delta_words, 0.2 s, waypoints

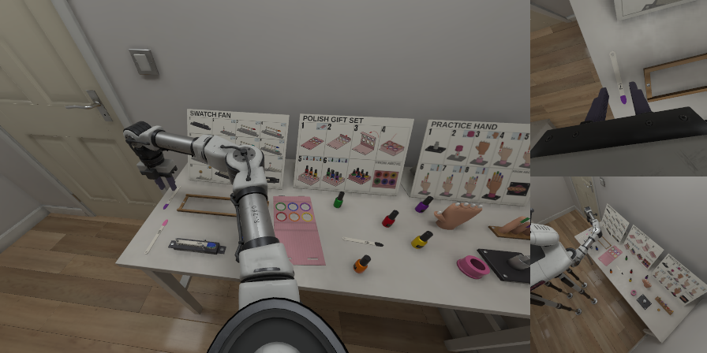R -378 488 484, 0 100 0, 99 0 -13, 38. Base. Camera 545, 0 67 74, 100 0 0

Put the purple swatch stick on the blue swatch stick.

R down 5 tipaway 0 B500500500
